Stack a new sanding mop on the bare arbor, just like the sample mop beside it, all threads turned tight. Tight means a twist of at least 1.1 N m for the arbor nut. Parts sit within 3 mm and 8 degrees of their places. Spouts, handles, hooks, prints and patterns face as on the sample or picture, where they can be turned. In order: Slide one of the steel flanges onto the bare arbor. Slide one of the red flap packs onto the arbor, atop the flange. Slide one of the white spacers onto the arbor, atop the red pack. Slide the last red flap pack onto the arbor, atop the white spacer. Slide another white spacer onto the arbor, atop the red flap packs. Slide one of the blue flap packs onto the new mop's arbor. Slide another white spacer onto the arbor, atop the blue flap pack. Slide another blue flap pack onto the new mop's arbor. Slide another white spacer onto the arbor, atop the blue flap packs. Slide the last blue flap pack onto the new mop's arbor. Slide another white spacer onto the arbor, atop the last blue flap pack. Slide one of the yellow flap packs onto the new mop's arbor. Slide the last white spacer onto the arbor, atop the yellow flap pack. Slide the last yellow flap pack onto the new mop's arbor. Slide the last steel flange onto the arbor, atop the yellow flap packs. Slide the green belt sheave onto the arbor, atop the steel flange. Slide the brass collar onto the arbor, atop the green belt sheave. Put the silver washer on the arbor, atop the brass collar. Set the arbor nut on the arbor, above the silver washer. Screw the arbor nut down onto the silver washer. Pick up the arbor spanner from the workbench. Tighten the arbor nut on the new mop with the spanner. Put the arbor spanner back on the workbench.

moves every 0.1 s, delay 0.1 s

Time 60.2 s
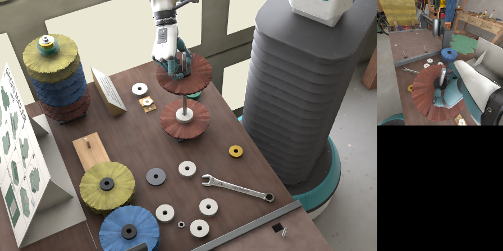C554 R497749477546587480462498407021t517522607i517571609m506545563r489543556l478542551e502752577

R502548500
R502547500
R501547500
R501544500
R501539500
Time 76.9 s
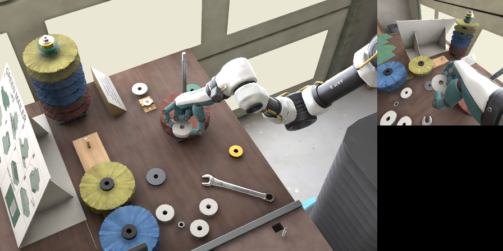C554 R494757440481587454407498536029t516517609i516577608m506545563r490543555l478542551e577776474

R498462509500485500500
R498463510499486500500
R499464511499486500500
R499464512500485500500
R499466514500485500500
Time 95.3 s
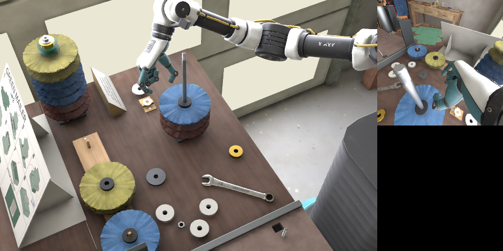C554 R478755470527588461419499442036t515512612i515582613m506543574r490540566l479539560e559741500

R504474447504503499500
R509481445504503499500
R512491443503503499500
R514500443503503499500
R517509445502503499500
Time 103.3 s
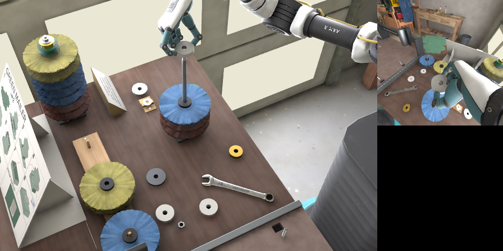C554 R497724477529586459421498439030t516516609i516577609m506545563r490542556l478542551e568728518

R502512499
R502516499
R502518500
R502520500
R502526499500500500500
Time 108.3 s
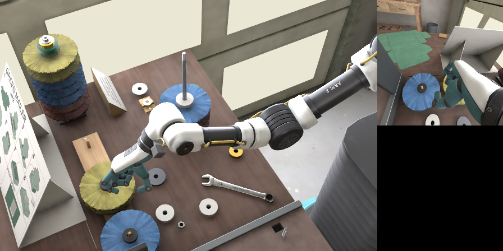C554 R461774392499588452400500502028t516517607i516577608m506544575r490540566l479539559e562753434

R501540461498513502500
R502539470499512502500
R502533483499510501500
R502522493499507501500
R502510498
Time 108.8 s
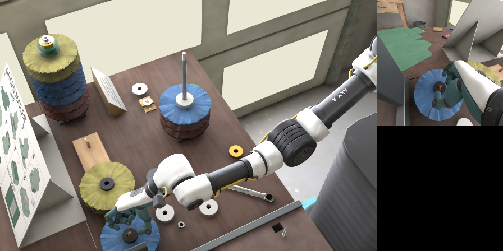C554 R461792378488586451402499521028t516517607i516577608m506544575r490540566l479539559e567754425

hold
hold
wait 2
R501502501
R500507502501500500500
R501510501
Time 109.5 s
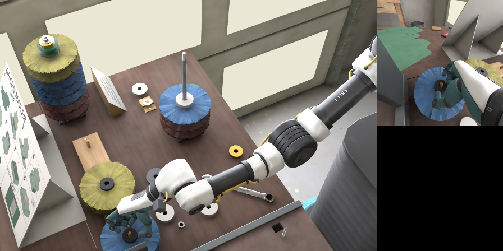C554 R461794379488587451402498521028t516517607i516577608m506544575r490540566l479539559e567754425

R501508500
R502504500
hold
Rt500505500i500495500
hold
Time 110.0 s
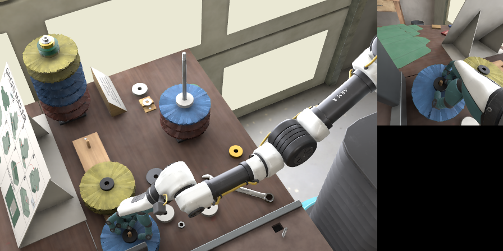C554 R461797379488587452402498521028t516517607i516577608m506544575r490540566l479539559e566753425

Rt500505500i500495500
Ri500501500
Rt500502500i500501500
Rt499499500i500497500
Rt500504499i502491498m500500497r500501498l500500498
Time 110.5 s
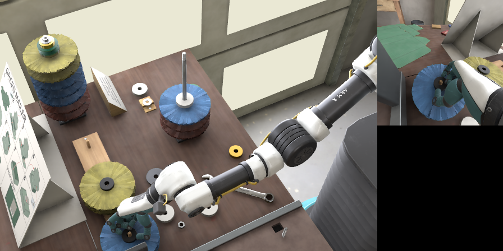C554 R461797379488587452402499521022t517522606i516574608m506544575r490540566l479539559e566753425

R501499499t500510497i502486495r500500497
Rt501513496i502487494m500500497l501500497
Rt501514496i502486495m500500497r500500497
Rt500515496m500500497r500500497l501501498
Rt500515495m500500497l500500498
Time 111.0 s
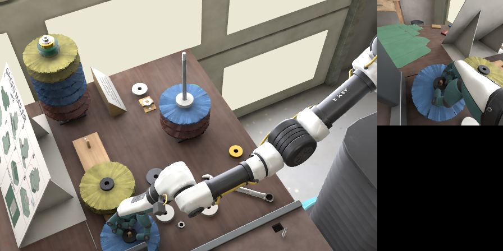C554 R460797379488587452402498521021t518522607i517571608m506544570r490540562l479540556e566753425

Rm500500497r500500497l500500498
hold
R502498500m500500497r500501497l500501498
R502493500
R502486499t499512496i502487495m500500497r500501498l500501498
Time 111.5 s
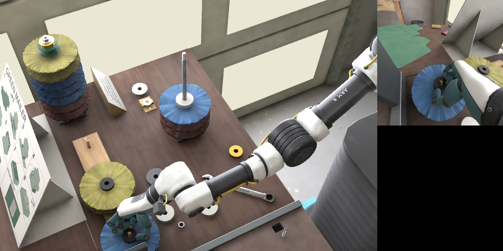C554 R461797379488587452402499521020t518522607i517571608m506544566r490540559l478540553e566753425

R501474499t499508497i502491497r500501498l500501498
R501465500500499501500t499506498i501493498m500501498
R501459503500497500500r500501499
R502457507500494500500m500501499r500501499
R504454518500491500500t500507497i501493497r500502499
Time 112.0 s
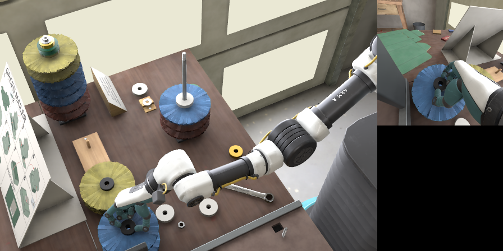C554 R461782379489587451402498519021t517522607i517571608m506545563r490542556l478542551e566753424

R507453528500488500500
R510454536500486500500
R512456540500486500500t500509497i502491497
R513459543500487500500t500510496i502490496
R514459544500488500500t500512496i502488496
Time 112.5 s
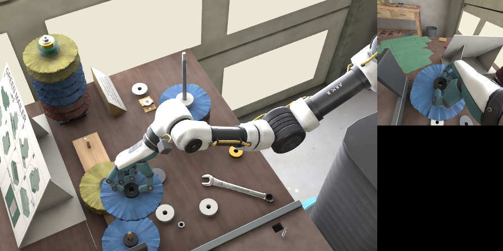C554 R465758398500587450400498495021t517522607i517571608m506545563r490543556l478542551e560754439

R515461544500488499500t500513496i502487495
R515462544500488499500t500514495i502486494
R516462545500489500500
R517463545500489500500
R517464545500489499500
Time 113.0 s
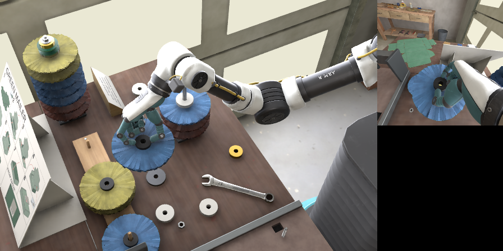C554 R473739421510587451403498475021t517522607i517571608m506545563r490543556l478542551e553749460

R517464546500490499500
R518465546500490500500
R519466546500490500500
R520468546500490500500
R521469548500491499500
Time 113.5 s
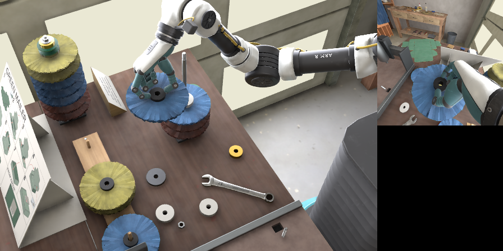C554 R482723445519587454409498458021t517522607i517571608m506545563r490543556l478542551e552738484

R522472549500491499500
R523476549499491500500
R524482549499491500500
R524491547500491500500t500513495i502487495
R519504535500491500500t500512496i502488496
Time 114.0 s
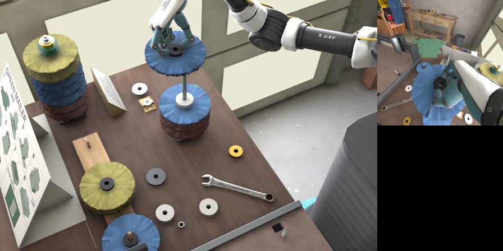C554 R493713468526587457416498446021t517522607i517571608m506545563r490543556l478542551e557729503

R511516520500493500500t500510496i502490496
R505514508500496499500t500506497i501494498
hold
hold
Rt500506498
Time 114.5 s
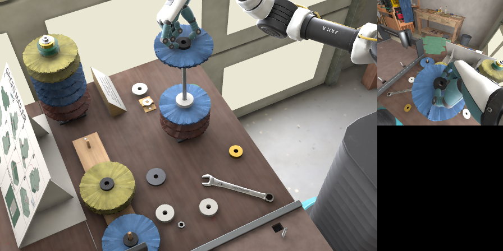C554 R497718477530586460421499439021t517522607i517571608m506545563r490543556l478542551e563727513

hold
hold
R502502499500500501500
R502506499
R503508500
R502509500
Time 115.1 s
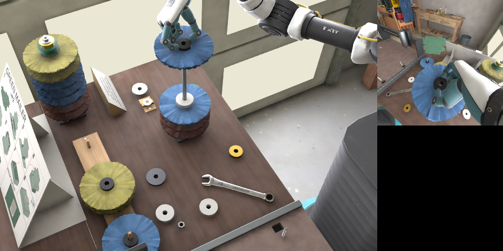C554 R497719476529587460421498439021t517522607i517571608m506545563r490543556l478542551e565727515

R502511500
R501513499
R501516499
R502519499
R502523500
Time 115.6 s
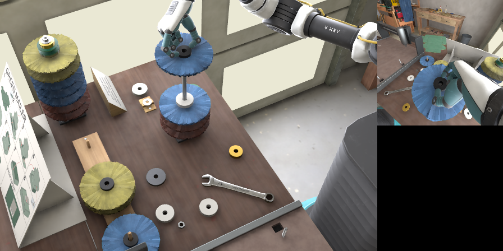C554 R497728477529587460421498439021t517522607i517571608m506545563r490543556l478542551e570729520

R502528500
R501537500
R501544499
R501548499
R501548500i501493498
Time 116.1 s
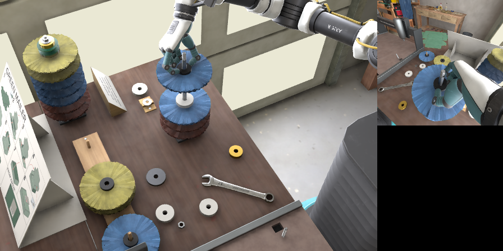C554 R497747477529587459421498439021t517522607i517571608m506545563r490543556l478542551e577731526

R501544500t500507497i501492497
R501538499t500506498i501493498
R501527499t500507498
R502518499t500504498i501495498
R502508500t500502499i500498499
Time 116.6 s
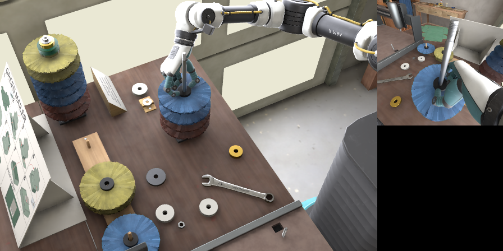C554 R497766477529587459421498439021t517522607i517571608m506545563r490543556l478542551e579736526

Rt500499500i500502500
R501499500t499496500i499504500
Rt498494501i499506501
Rt499494501i499507500m500499505r500498504l501498502
Rt498497501i500504500m500499506l501497503
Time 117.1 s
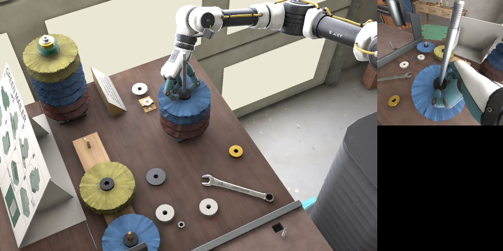C554 R497769477529587459421498439025t517519606i516574608m506545563r490543556l478542551e580737525

Rt498498500m500500507r500498507l500499504
Rm500500506r500500504l500499503
Rm500500505r500500503l500500502
Rt500499500r500500502l500500502
Rm500500502l501500502
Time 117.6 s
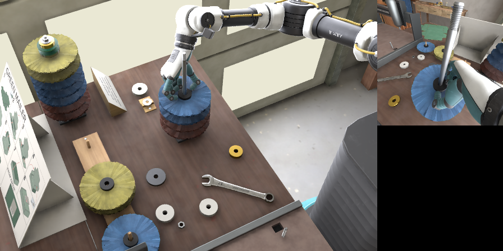C554 R497769477529587460421498439030t515516607i516578608m506544572r490541562l478539556e580737525

Rr500500502
Rr500500502l500500502
R498495504l500500502
R493488511r500499501
R487482515500500501500t499496504i499504505
R485480515
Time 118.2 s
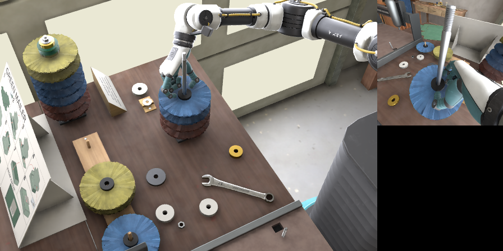C554 R494766480529587459421498439030t516516607i516578608m506544574r490540566l479539559e577738523

R481479507
R476477497501500501500t500499502
R474476481502500502500
R476475467502501501500
R483475456503501501500
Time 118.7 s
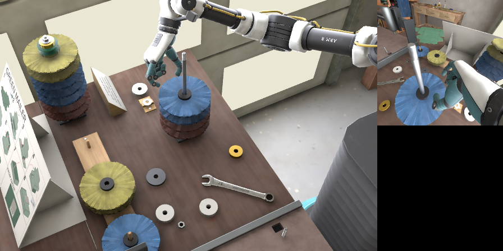C554 R483757480528587460421497439036t515512612i515582613m506544574r490540566l479539559e565740509

R493477450504501500500
R502482447505502499500
R509487446505502499500
R515494447504502499500
R518500447504502499500
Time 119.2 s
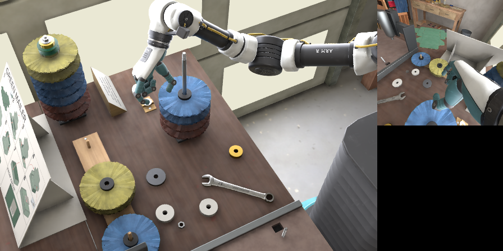C554 R481747452528590466419503441036t515512612i515582613m506544574r490540566l479539559e555745486

R521507449503502500500
R523513451502502500500
R524521457500502500500
R525528462499502500500
R525535467497502500500
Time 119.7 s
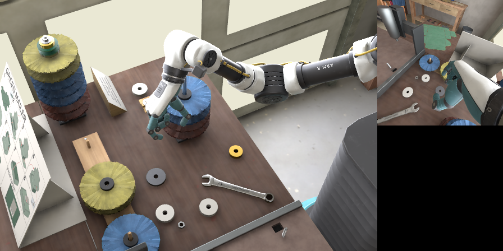C554 R491755428527591468417505445036t515512612i515582613m506544574r490540566l479539559e561760473

R525538470496502500500
R525541474496502500500
R524542477496502501500
R524545479496502501500
R523545481496502500500
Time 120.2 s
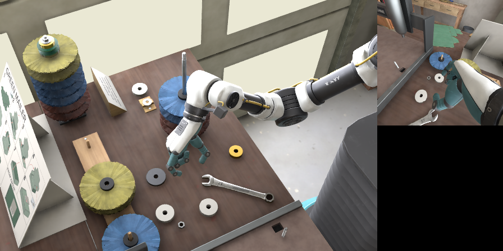C554 R503776414525589461415501448036t515512612i515582613m506544574r490540566l479539559e578777468

R522546483497503500500
R520546484498503501500
R517543488498503501500
R511536493
R506524497499502500500
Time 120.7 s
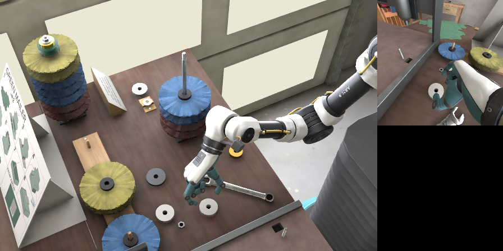C554 R513800406522587456412498452036t515512612i515582613m506544574r490540566l479539559e596787463

R502511499
R501501499
hold
hold
R502502499
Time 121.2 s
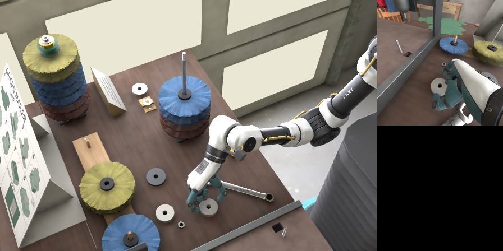C554 R514805405522587455412498453036t515512612i515582613m506544574r490540566l479539559e597788463

R502507499
R502510499
R501509500
R502505500
hold
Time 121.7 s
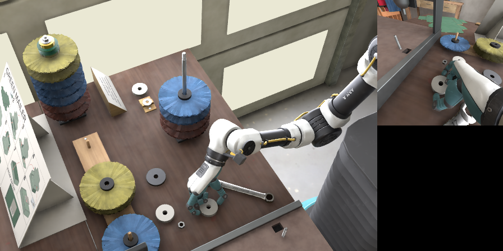C554 R514809405522587455412498453036t516512612i515582613m506544574r490540566l479539559e598788463

Rt501505495i501495495
hold
R501500499t500504496
Rt499500502i500499501
Rt499504502i500493501m500500498r500501498l500500498
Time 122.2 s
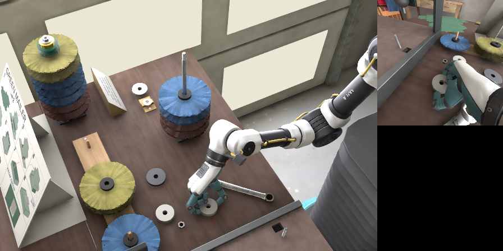C554 R514810405522587455412498453031t516515608i516580609m506544574r490540566l479539559e599788462

Rt500509501i501489499m500500497r500500497l501500497
R501498500t500512499i501488498
Rt501512498i502489497m500500497r500500497l501501497
Rm500500497r500500497
Rm500500497l500500498
Rm500500497r500500497l500500498
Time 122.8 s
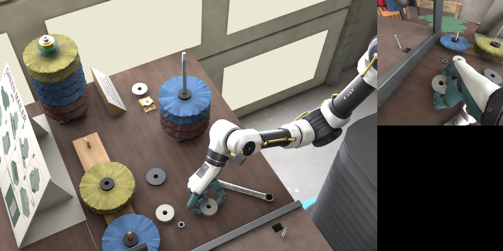C554 R514809405522587455412498453030t516516610i516577610m506544569r491540561l479540555e599788463

hold
R501495499i501490497m500500497r500501497l500501498
R501489499
R501479501m500500497l500501498
R500469503r499501499
R498458507500498500500
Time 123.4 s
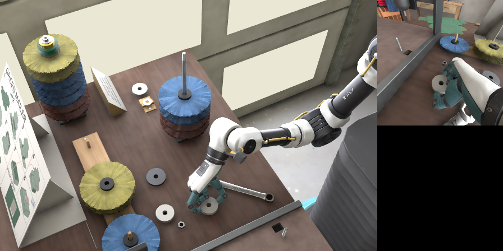C554 R514806405522587455412498453030t516516610i516577610m506544565r491541557l479541552e598788463

R495450514m500501499r499501499l500501499
R494447521500498500500
R493447525500498500500
R492447527
R492447528500498500500
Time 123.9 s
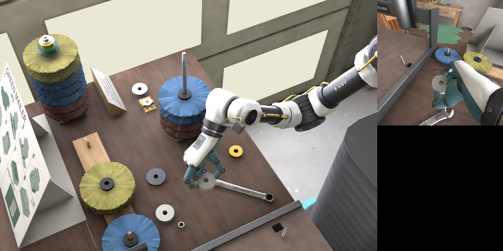C554 R511779415523587456413498451030t516516610i516577610m506545563r490542556l478542551e582778478

R492449528
R491449530500498500500
R491450531
R491452532500498500500
R491453534500498500500
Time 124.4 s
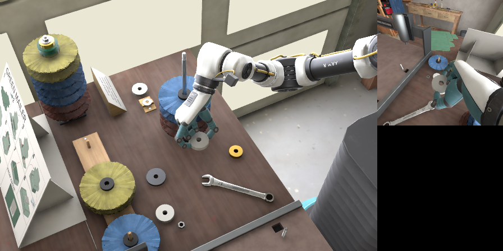C554 R506756429524587457414498448030t516516610i516577610m506545563r490542556l478542551e572763496

R491454536500498500500
R492455538500498500500
R493456539500498500500
R493458541500498500500
R494460542500498500500
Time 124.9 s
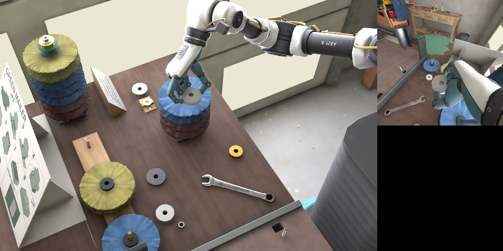C554 R501731451526587458417498445030t516516610i516577610m506545563r490542556l478542551e566738512

R495465545500497500500
R496472548500497500500
R497487543500496500500
R498505530500496500500
R499513516500497500500
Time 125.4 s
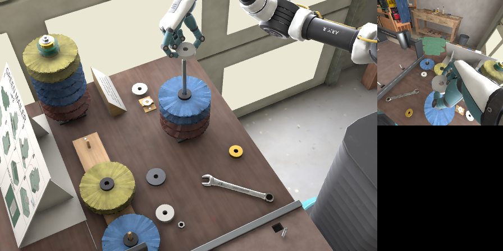C554 R498719474528587459420498440030t516516610i516577610m506545563r490542556l478542551e566728516

hold
hold
hold
hold
hold
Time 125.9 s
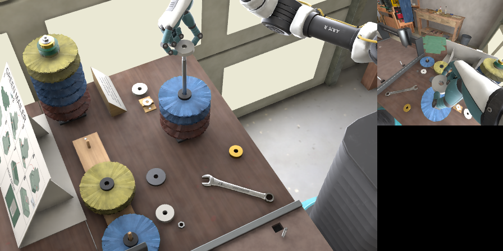C554 R497722476529587459421498439030t516516610i516577610m506545563r490542556l478542551e567728517

R502499499
hold
hold
hold
R501502500
R501506500501499500500
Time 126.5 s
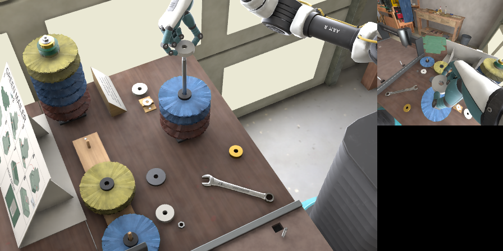C554 R497723476529587459421498439030t516516610i516577610m506545563r490542556l478542551e567728518

R501509500
R501510499
R501512499
R502516499
R502519500
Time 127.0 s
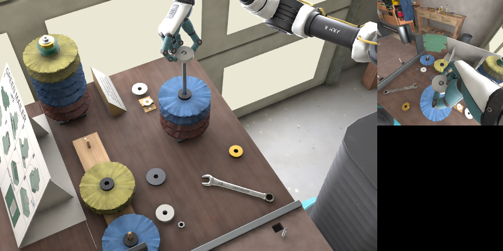C554 R497729476530587460421498438030t516516610i516577610m506545563r490542556l478542551e569729519

R502521500
R501528499
R501537499
R501544500
R502547500
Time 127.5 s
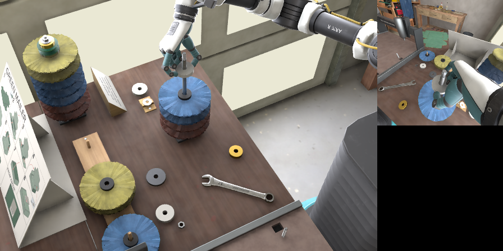C554 R497748476530587460421499438030t516516610i516577610m506545563r490542556l478542551e576731525

R502543500
R501537500
R501527500
R501518499t500508498i501493499r500501500
R502508499t500503500i500497500
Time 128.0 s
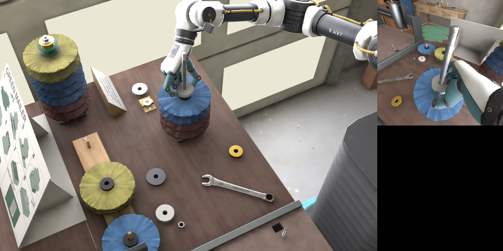C554 R497766476530587460421498438030t516516610i516577610m506545563r490542556l478542551e579735526

Rt500499502i500501502r500499500
R502498500t499499502i500501503r500499500
Rt499500502
Rt499500502
hold
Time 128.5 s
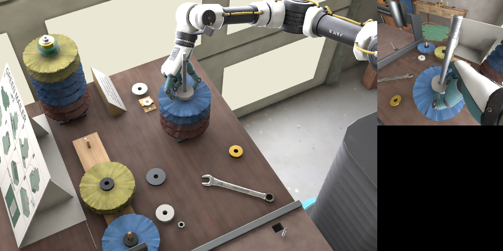C554 R497766477529587460421498438033t515514612i516579613m506545563r490542556l478542551e580736526

hold
hold
R495490507t501500500
R488482515500501500500t501502494i500498494m500499511r500499510l501497509
R482477518500503500500t501503493
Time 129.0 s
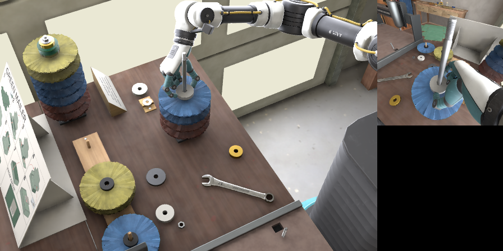C554 R495764479529587460421498438033t515514613i516579613m506545563r490541556l478542551e579736525

R478476514501505500500t500500498i500502500
R472473501502508501500t500504498i501497499m500500502r500500501l500500502
R469472484502511501500t500500499i500499499m500500501r500500501l500500501
R472474467503512501500t500501498
R477477454503512500500r500500501
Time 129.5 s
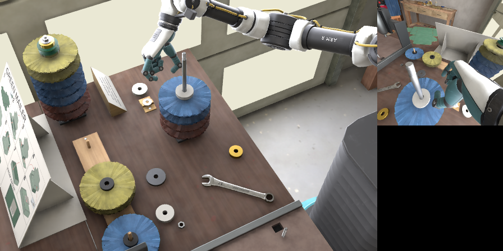C554 R481752479524588458414499449027t516518607i516576608m506544574r490540566l479539559e566739512

R484481446503511500500
R489487444503511500500
R491493443503510500500
R492499443502510500500
R492506444500510501500
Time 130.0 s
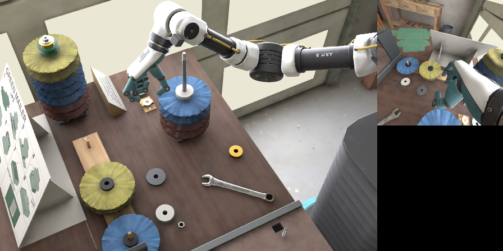C554 R472746448516590459405502469028t516517607i516577608m506544574r490540566l479539560e555747482

R492513446499510501500
R492519447498509501500
R492523449498509501500
R493527451498509501500
R494528452498508501500
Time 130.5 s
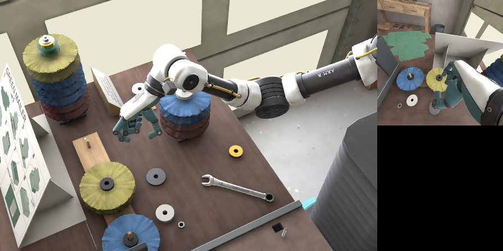C554 R467757421507588454401500485028t516517607i516577608m506544574r490540566l479539560e557755458

R494530452498508501500
R494531453498509501500
R494533454499510501500
R495534455499509501500
R496536456499509501500
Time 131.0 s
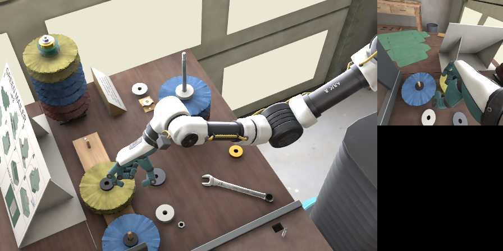C554 R463775397500587451400500500028t516517607i516577608m506544574r490540566l479539560e563758438

R496537458499510501500
R497538462500511501500
R498538469500511501500
R499535480500509502500
R500527490500507501500
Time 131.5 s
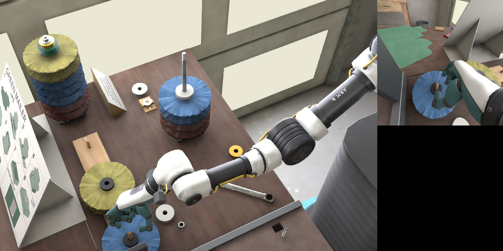C554 R461793380491587451401499516028t516517607i516577608m506544574r490540566l479539560e566755427

R501515497
hold
R501498500500501501500
R502498500
hold
